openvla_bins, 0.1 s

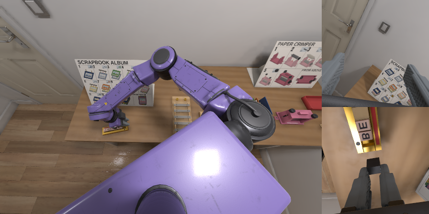R -200 89 683, 29 34 90, -24 -88 41, 18. L -518 173 214, -30 -83 48, 90 -41 -15, 94. Base. Head -33 64. Camera 1528, 0 -43 -90

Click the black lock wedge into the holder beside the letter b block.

125 130 129 128 131 126 1 128 128 128 128 128 128 255 128 128 128 128 128
